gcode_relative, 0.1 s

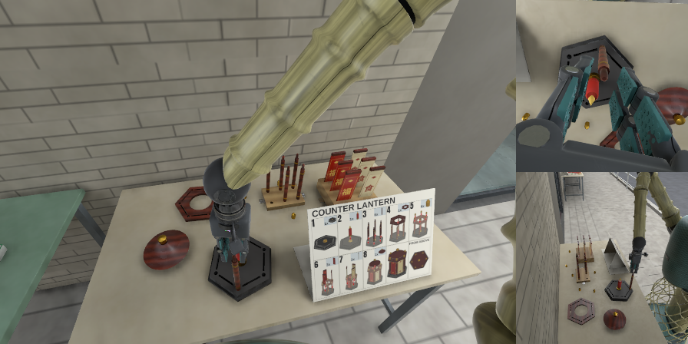R 441 37 250, 0 1 -100, 11 99 1, 32. Base. Head -3 40. Camera 134 -6 759, 76 -4 -65, -5 -100 0

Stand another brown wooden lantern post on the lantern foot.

G91 G1 X8.7 Y-4.7 Z17.5 A-0.3 B-0.2 C-0.1 S35.8
